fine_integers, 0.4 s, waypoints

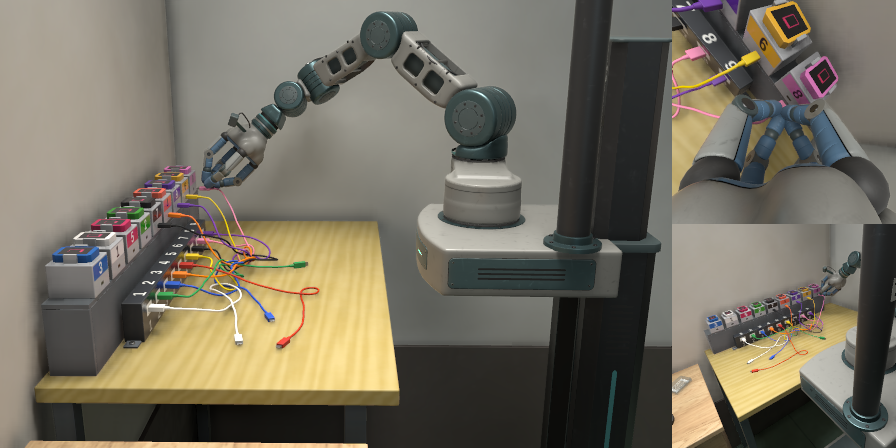R 628 -311 139, 70 23 -68, 28 -96 -5, 8, tips 0 -17 158, 8 0 156, 0 10 158, -9 0 157. Base. Camera 267 1257 479, 5 -96 -27, -100 -5 0
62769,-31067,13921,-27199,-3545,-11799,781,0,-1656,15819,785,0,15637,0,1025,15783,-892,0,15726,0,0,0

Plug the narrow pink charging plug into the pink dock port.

63095,-31099,13796,-27088,-3581,-11790,0,0,-359,15196,-660,0,14806,0,-718,14758,737,0,14811,-4,0,-1
